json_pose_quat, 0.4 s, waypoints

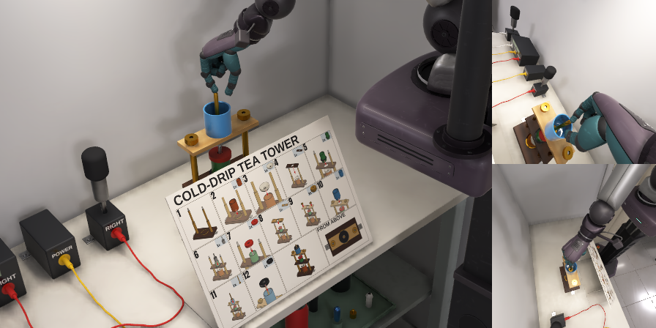R 500 145 359, 2 1 -100, 91 41 2, 7, tips 15 30 124, 16 61 125, 6 43 74, -10 40 66, -22 39 60. Base. Camera -546 1045 1170, 60 -55 -59, -70 -71 -5
{"arm": {"position": [0.500, 0.145, 0.359], "rotation": [0.007, 0.541, 0.841, 0.009], "gripper": 0.007, "thumb": [0.015, 0.030, 0.124], "index": [0.016, 0.061, 0.125], "middle": [0.006, 0.043, 0.074], "ring": [-0.010, 0.040, 0.066], "little": [-0.022, 0.039, 0.060]}, "base": [0.000, 0.000, 0.000]}

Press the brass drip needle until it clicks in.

{"arm": {"position": [0.498, 0.144, 0.367], "rotation": [0.001, 0.542, 0.840, -0.001], "gripper": 0.013, "index": [0.014, 0.073, 0.127], "ring": [-0.010, 0.040, 0.065], "little": [-0.021, 0.039, 0.059]}, "base": [0.000, 0.000, -0.001]}
